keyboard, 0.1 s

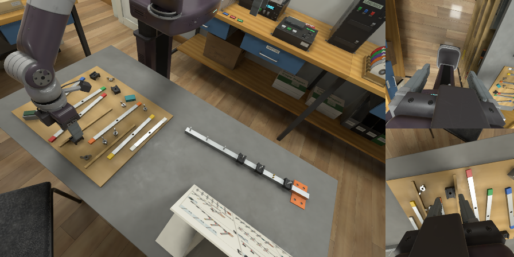R -299 523 317, 0 100 -1, -84 1 54, 43. L 305 271 789, 0 100 0, -55 0 -83, 94. Base. Camera 593, 13 81 57, 99 -16 0

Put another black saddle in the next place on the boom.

R> f4
